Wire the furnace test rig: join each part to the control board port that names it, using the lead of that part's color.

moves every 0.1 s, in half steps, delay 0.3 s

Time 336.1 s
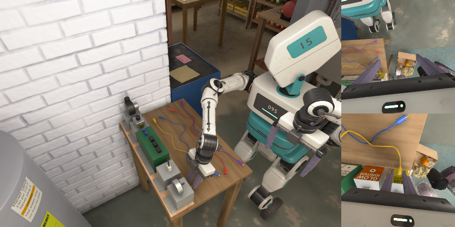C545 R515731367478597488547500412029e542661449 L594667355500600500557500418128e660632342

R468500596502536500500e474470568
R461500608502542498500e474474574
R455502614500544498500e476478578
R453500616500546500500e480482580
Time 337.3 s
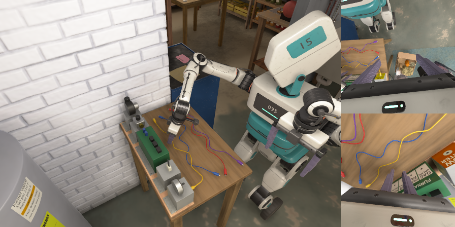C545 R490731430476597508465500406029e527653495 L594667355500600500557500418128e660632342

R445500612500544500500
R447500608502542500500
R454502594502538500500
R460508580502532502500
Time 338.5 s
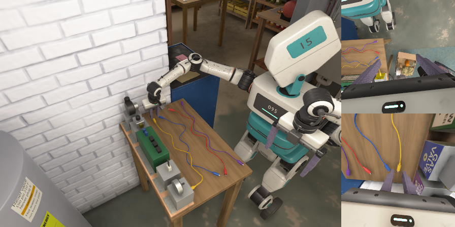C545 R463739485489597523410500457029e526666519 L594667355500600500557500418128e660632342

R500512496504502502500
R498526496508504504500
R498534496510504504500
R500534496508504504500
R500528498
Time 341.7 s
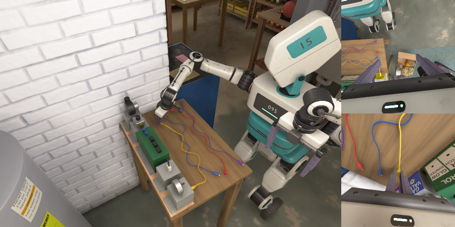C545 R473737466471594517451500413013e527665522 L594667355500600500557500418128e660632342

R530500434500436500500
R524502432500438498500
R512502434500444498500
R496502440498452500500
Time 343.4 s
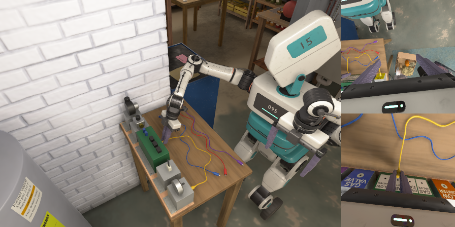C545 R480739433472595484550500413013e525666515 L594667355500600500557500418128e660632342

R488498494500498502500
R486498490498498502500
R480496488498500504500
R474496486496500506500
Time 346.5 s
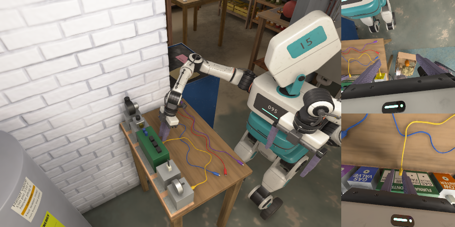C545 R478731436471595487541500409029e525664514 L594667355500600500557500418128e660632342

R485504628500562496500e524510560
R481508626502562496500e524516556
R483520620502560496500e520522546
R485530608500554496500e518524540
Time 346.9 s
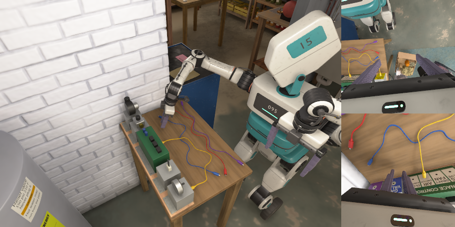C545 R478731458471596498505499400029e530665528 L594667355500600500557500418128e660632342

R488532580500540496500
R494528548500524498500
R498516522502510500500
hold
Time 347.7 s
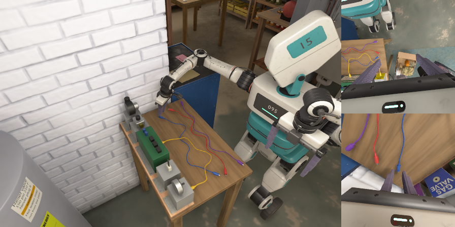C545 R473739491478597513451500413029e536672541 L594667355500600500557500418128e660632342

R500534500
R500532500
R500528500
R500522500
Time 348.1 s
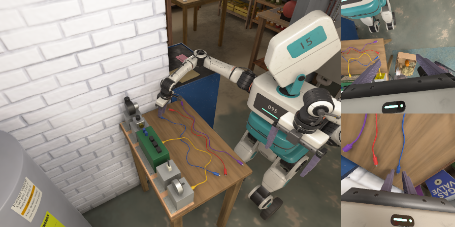C545 R473743491478597513451500413029e535673541 L594667355500600500557500418128e660632342

R500514500
R500508500
hold
hold
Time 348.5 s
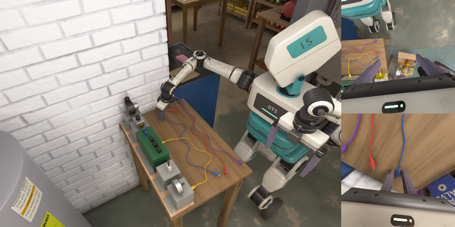C545 R473748491478597513451500413029e535674541 L594667355500600500557500418128e660632342

R500500500500500500471
hold
hold
hold
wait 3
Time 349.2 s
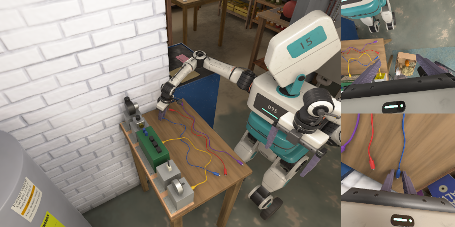C545 R473749491478597513451500413029e535674541 L594667355500600500557500418128e660632342

hold
R500486500
R498470498
R498458494500492500500
R496452486500482500500
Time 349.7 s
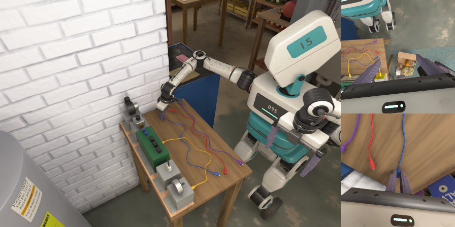C545 R473749491478597513451500413013e535674541 L594667355500600500557500418128e660632342

R492460476500468500500e500486496
R488472464500456500500e498484492
R486486456500448500500e494490488
R486496454500444500500e492494486
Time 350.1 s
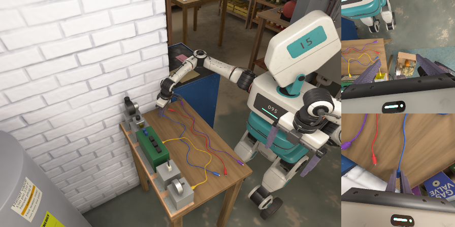C545 R473741490477597511457500410013e535673541 L594667355500600500557500418128e660632342

R486500452500444500500
R484500452500444500500
R482500450498444500500
R480502454498446500500
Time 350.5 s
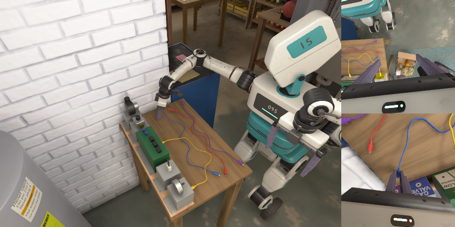C545 R470737481474597502494500400013e534670538 L594667355500600500557500418128e660632342

R478504460500456502500
R480508466500468502500
R484506478500480500500
R488504488
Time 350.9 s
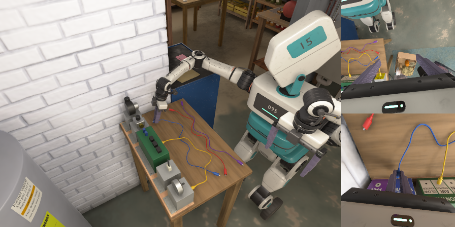C545 R466737470476597491535500406013e531670533 L594667355500600500557500418128e660632342

R494504496
R498502498500500502500
hold
hold
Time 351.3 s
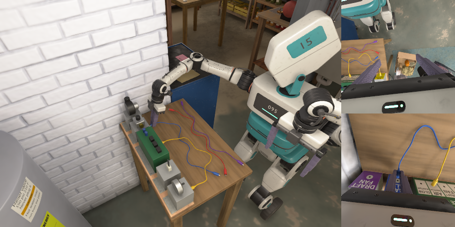C545 R463738465478597487550500413013e529670529 L594667355500600500557500418128e660632342

R498498496
R494498492
R492500492
R492500494e496492488
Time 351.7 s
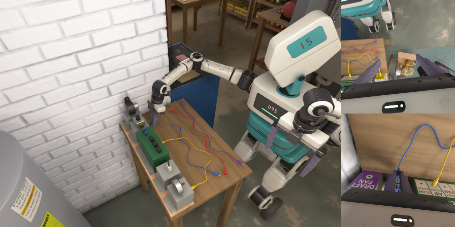C545 R462739465477597487550500413013e529671529 L594667355500600500557500418128e660632342

R488500494
R484498492498500502500
R480496488
R472496484496500506500
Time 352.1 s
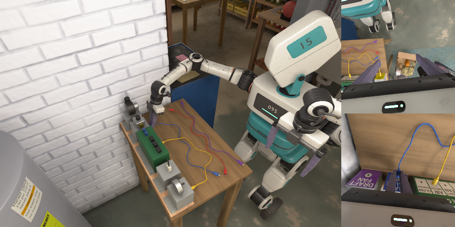C545 R461739463477597487550500413013e528670526 L594667355500600500557500418128e660632342

R470496486
R468494484496500510500
R468494484
R474494488
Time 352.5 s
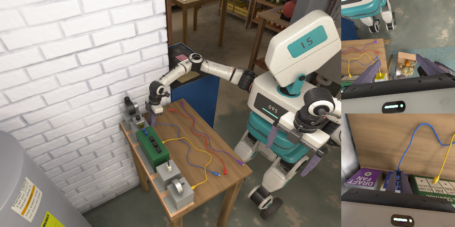C545 R460738463479597487550500413013e527670523 L594667355500600500557500418128e660632342

hold
hold
R488496494496500506500
R500500500498500504500
R502500502
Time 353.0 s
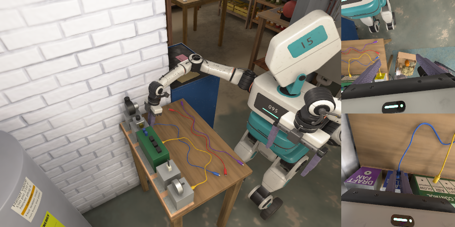C545 R459739462479597488550500414013e526670522 L594667355500600500557500418128e660632342

R502500502500500500500
hold
R502500500
R502500500500502500516
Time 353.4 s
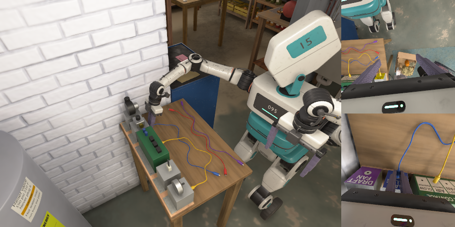C545 R459739462477597487550500414013e527670524 L594667355500600500557500418128e660632342

hold
hold
hold
hold
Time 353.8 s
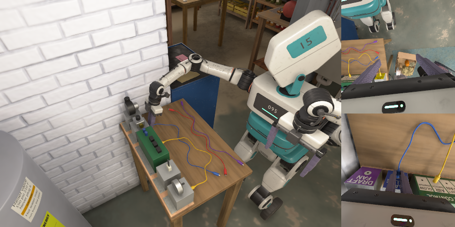C545 R459739462478597487550500413013e527670524 L594667355500600500557500418128e660632342

hold
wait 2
R500484500
R502470500500498500500
R508464496500494500500
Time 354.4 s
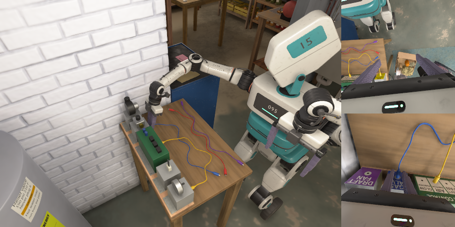C545 R459739462478597487550500413029e527670524 L594667355500600500557500418128e660632342

R514468492500490500500
R528480484500484500500e506488508
R542494476500474500500e508494514
R558500466500464500500e506498514
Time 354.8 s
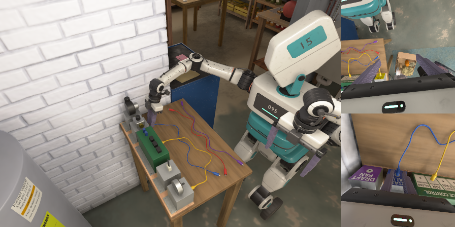C545 R460733462478597487551500414029e527668524 L594667355500600500557500418128e660632342

R570500454500454498500
R582500440500446500500
R592502432500440500500
R594500428500436498500e494496482
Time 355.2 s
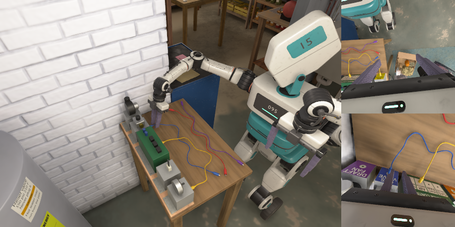C545 R469731457481597483567500425029e529667527 L594667355500600500557500418128e660632342

R592500424500436498500e492490472
R590500420498436498500e488490460
R592500420500436498500e486492450
R590500420500436500500e486492440
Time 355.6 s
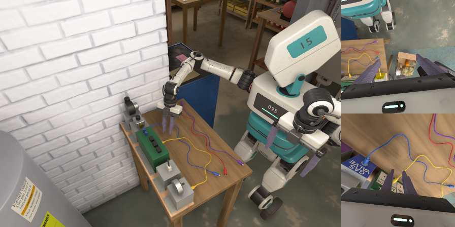C545 R485731444488597477590501456029e528667525 L594667355500600500557500418128e660632342

R588500418498436500500e486496432
R586500418498436498500e488498424
R586500418500436498500e492496414
R588500418500436500500e496500408
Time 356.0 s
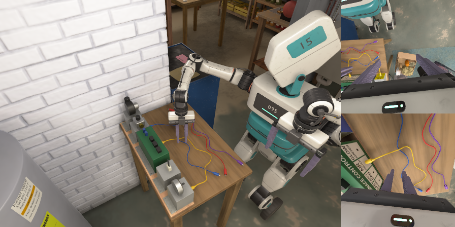C545 R508731425502597475600500510029e525665515 L594667355500600500557500418128e660632342

R586500420498438500500e502502406
R578502428498444500500
R568508438498452500500
R556520450498462500500
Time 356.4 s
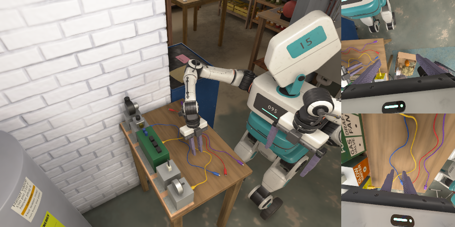C545 R524731409513597478586500551029e523664496 L594667355500600500557500418128e660632342

R542530462500470500500
R528532474500480500500
R518526484498488500500e504510480
R508514494e502500494
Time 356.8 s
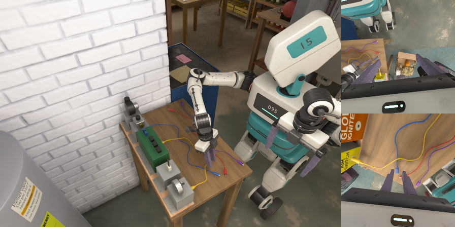C545 R541732394521597485559500581029e525666478 L594667355500600500557500418128e660632342

hold
R498500500500500500500
hold
hold
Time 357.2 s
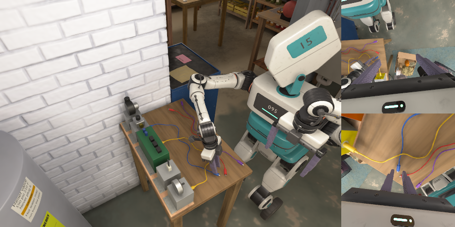C545 R547739389522597488547500588029e526669472 L594667355500600500557500418128e660632342

R502514502
R502528502500498500500
R500536500
R498534500500498500500
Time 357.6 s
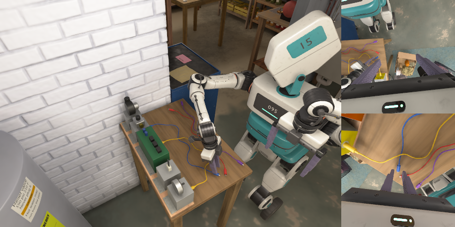C545 R546739389522597488547500588029e526669472 L594667355500600500557500418128e660632342

R500528500
R500522500
R500516500
R500510500
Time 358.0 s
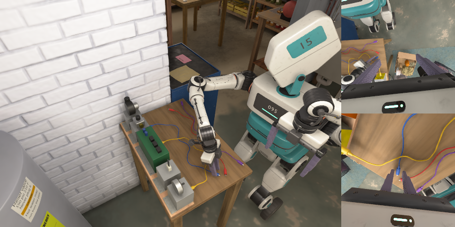C545 R547745389523597488546500589029e526673471 L594667355500600500557500418128e660632342

hold
hold
R500498500500500500471
hold
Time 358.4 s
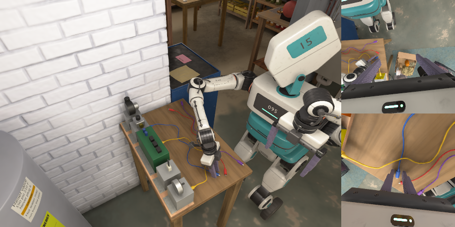C545 R547749389523597488546500589029e526675471 L594667355500600500557500418128e660632342

hold
R500500500
hold
hold
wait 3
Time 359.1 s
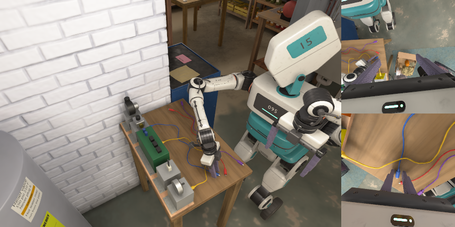C545 R547749389523597488546500589029e526675471 L594667355500600500557500418128e660632342

hold
R500486500
R500470500
R496454502500504500500e502472508
R492444504500510500500e502466512
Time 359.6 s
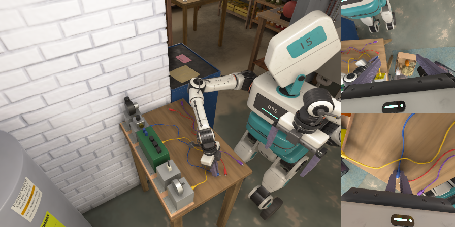C545 R547749389523597488546500589013e526675471 L594667355500600500557500418128e660632342

R486438508500518498500e500468520
R478442512500526498500e498472526
R472460516500536500500e496476536
R466482520502544500500e496480540
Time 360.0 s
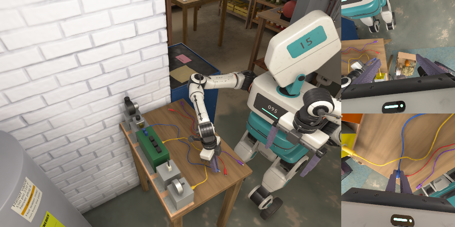C545 R546740389522597487549500587013e526669473 L594667355500600500557500418128e660632342

R460494526502552500500
R454498530500558500500
R452500534500560500500
R452500534500562500500e500482548
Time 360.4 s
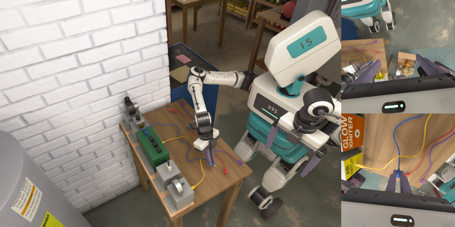C545 R539731393518597481574500568013e525664480 L594668355500600500557500418128e660632342

R452500532502562500500
R450500532502562500500
R450502532502562500500
R450500532500562500500
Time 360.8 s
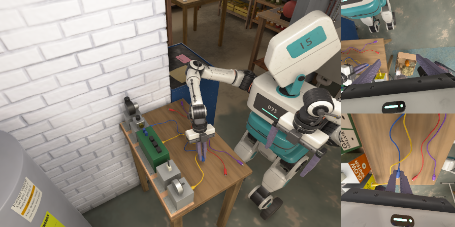C545 R528731401507596475596500527013e524661492 L594667355500600500557500418128e660632342

R450500530500562500500e506484522
R450500528500562500500e506484514
R448500524502562502500e506484504
R446500522502562502500e506484498
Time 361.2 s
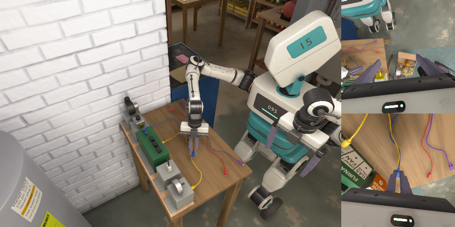C545 R517731408495597474598500481013e525659499 L594667355500600500557500418128e660632342

R446500516500558500500
R446500510500552500500
R452504504500544500500
R460508500500536500500
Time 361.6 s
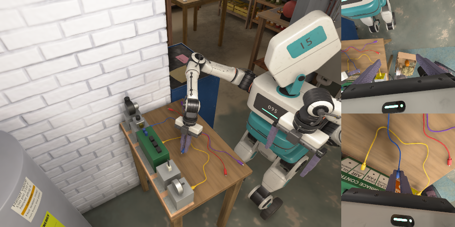C545 R506731413484597480579500438013e526655500 L594667355500600500557500418128e660632342

R468520494500526502500
R474530492500518502500
R484532494500510500500
R492526496500504500500
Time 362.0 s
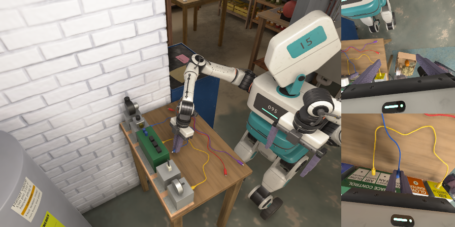C545 R496732414479597486556500417013e526656496 L594667355500600500557500418128e660632342

R496514498e500500494
hold
hold
hold
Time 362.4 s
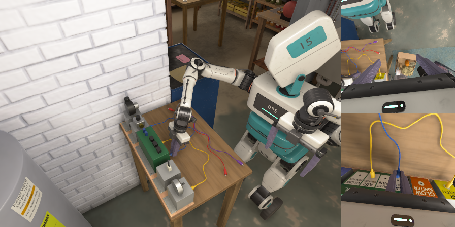C545 R493738412478597487550500413013e525658493 L594667355500600500557500418128e660632342

R498500494
R496500490
R494500490
R492500494498500500500
R488500494
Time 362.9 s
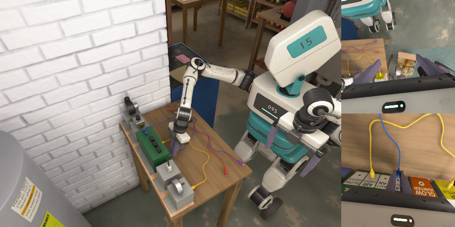C545 R492738412477597487550500413013e525658492 L594667355500600500557500418128e660632342

R484498492498500502500
R480496488
R476496488498500506500
R472496486
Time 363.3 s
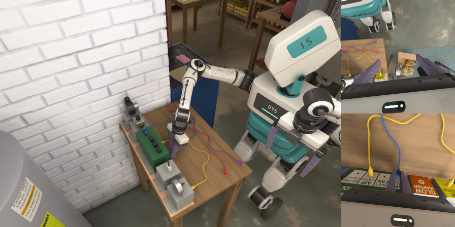C545 R491739410478597487550500413013e525659490 L594667355500600500557500418128e660632342

R474494486
hold
R476494488494500508500
hold
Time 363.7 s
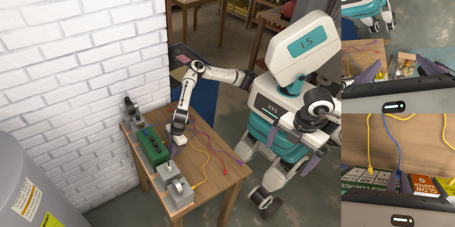C545 R489738409478597487550500414013e525660488 L594667355500600500557500418128e660632342

hold
R488498494496500504500
R500500500498500502500
R504500502
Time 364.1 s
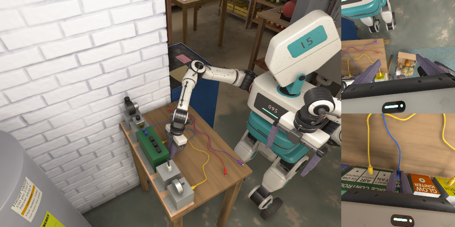C545 R489738409479597488550500413013e525660488 L594667355500600500557500418128e660632342

hold
hold
R502500502500500498516
hold
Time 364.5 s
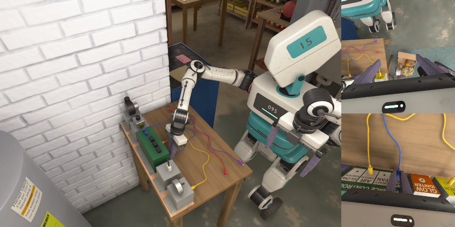C545 R489739409478597487550500413013e525660489 L593668355500600500557500418128e660632342

hold
R502500500
hold
hold
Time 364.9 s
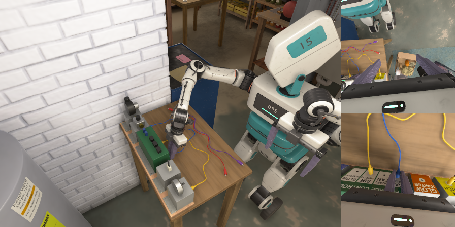C545 R489739409478597487550499413028e525660489 L594667355500600500557500418128e660632342

hold
R500484500
R502470500e508480498
R514464500500496500500e508476504
R532468498502488500500
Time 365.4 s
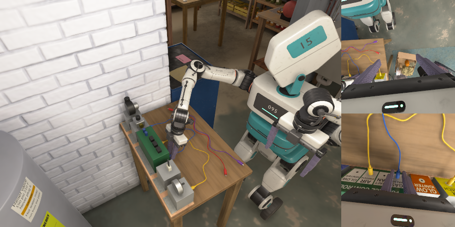C545 R490738409478597487550499413029e525660489 L594667355500600500557500418128e660632342

R560482494500476500500
R588494488500466500500
R608500479500458500500
R620500471500452500500e506488496
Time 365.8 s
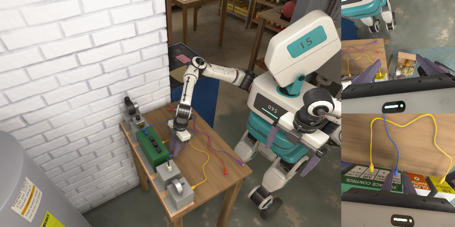C545 R495731409479597486555500417029e526656490 L594667355500600500557500418128e660631342

R624500467500450500500e508486484
R626500463500450498500e508488472
R624504459500450498500e508492460
R622508459500452498500
